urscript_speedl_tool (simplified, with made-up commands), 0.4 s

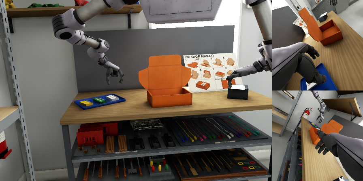R 538 288 1184, -29 95 12, -88 -31 36, 0, tips 56 104 74, 23 78 125, 5 73 129, -13 74 121, -40 102 103. L -147 265 1364, 1 100 0, -90 1 -43, 68, tips 15 -6 124, 24 -88 125, 5 -88 125, -11 -40 66, -27 -37 59. Base. Camera 1214, -1 23 97, 100 4 0

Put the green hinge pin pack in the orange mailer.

right: speedl(in_tool([0.000, 0.000, 0.000, 0.00, 0.00, 0.00]), a=5)
right: rq_move(255)
right: set_thumb([0.000, 0.000, 0.000])
right: set_index([0.000, 0.000, 0.000])
right: set_middle([0.000, 0.000, 0.000])
right: set_ring([0.000, 0.000, 0.000])
right: set_little([0.000, 0.000, 0.000])
left: speedl(in_tool([-0.210, 0.084, 0.024, -0.01, -0.01, -0.19]), a=5)
left: rq_move(77)
left: set_thumb([0.000, 0.000, 0.000])
left: set_index([0.000, 0.000, 0.000])
left: set_middle([0.000, 0.000, 0.000])
left: set_ring([0.000, 0.000, 0.000])
left: set_little([0.000, 0.000, 0.000])
set_base([0.000, 0.000, 0.000])
